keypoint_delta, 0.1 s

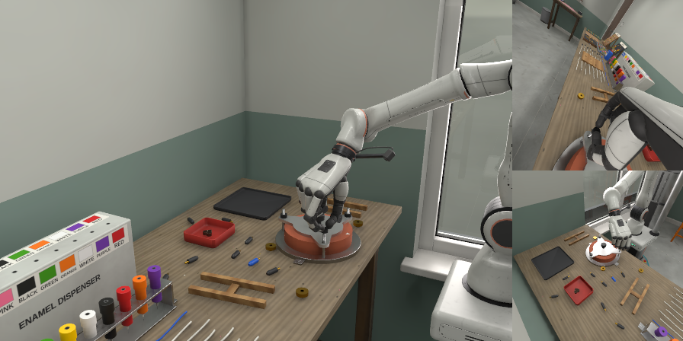R 166 556 1132, -4 100 -5, -77 -6 -63, 3, tips 24 49 155, 25 82 157, 9 64 89, -14 60 80, -31 60 73. Base. Camera 648, 0 33 95, 100 1 0

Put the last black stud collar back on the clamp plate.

R501504500496499497503499503t501514494i502487493m500500500r500500500l501499500 B500500500
